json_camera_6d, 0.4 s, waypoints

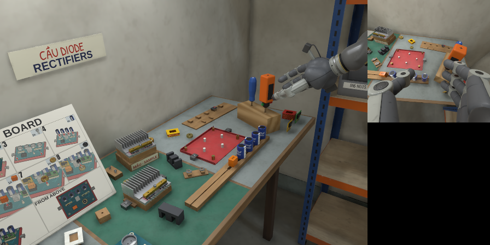R 342 -110 968, -60 31 74, 60 -44 67, 67, tips 0 -47 176, 30 44 178, 0 44 178, -30 43 178. Base. Camera 570, -7 -89 -44
{"arm": {"position": [0.342, -0.110, 0.968], "rotation": [-0.533, -0.843, -0.074, 0.602, -0.439, 0.667], "gripper": 0.067, "thumb": [0.000, -0.047, 0.176], "index": [0.030, 0.044, 0.178], "middle": [0.000, 0.044, 0.178], "ring": [-0.030, 0.043, 0.178]}, "base": [0.000, 0.000, 0.000]}

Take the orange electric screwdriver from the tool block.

{"arm": {"position": [0.367, -0.142, 1.016], "rotation": [-0.257, -0.965, -0.055, 0.887, -0.258, 0.383], "gripper": 0.067, "thumb": [0.000, -0.046, 0.176], "index": [0.030, 0.044, 0.178], "middle": [0.000, 0.044, 0.178], "ring": [-0.030, 0.044, 0.178]}, "base": [0.000, 0.000, 0.000]}
